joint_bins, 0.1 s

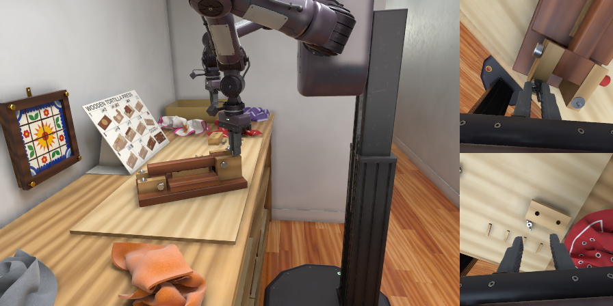R joints 120 53 -133 97 -69 15 -78, 495 -333 1009, 0 0 -100, 47 -88 0, 38. L joints 112 29 -128 129 -57 -1 -130, 334 113 950, 0 0 -100, 73 -68 0, 12. Torso joints 797. Base. Camera 176 1091 1279, 17 -93 -32, -99 -16 -4

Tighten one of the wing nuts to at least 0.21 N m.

128 128 128 128 128 128 128 89 131 126 125 129 131 128 91 0 128 128 128 128
